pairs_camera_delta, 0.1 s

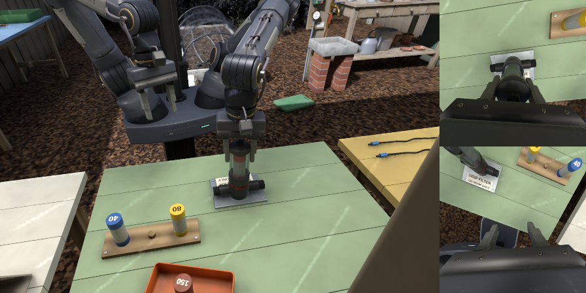R -156 -95 684, 11 86 49, -81 37 -46, 60. L 51 26 661, 3 80 60, -100 0 5, 52. Base. Camera 559, -2 -80 -60

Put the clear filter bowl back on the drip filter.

R: position x=+0 y=+0 z=+0 | L: position x=+0 y=+0 z=+1 rotation rx=+0.1 ry=+0.0 rz=+0.0 grip=+11 | base forward=+0 left=+0 turn_left=+0.0
